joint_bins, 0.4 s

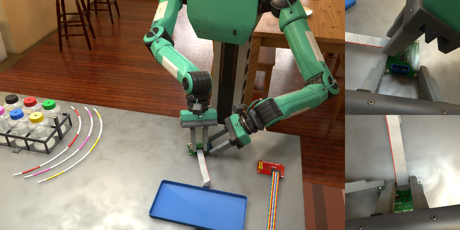R joints 75 -12 -68 40 -126 72 19, 769 156 33, 35 21 -91, 51 -86 0, 24. L joints 43 36 -36 83 -96 57 -41, 727 184 18, 43 -70 -57, -86 -52 0, 54. Torso joints 535. Camera 1515 430 745, -72 -36 -59, -43 90 -2

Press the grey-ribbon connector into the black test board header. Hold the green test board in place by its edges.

128 128 128 129 127 127 129 90 128 128 128 127 129 129 128 160 128
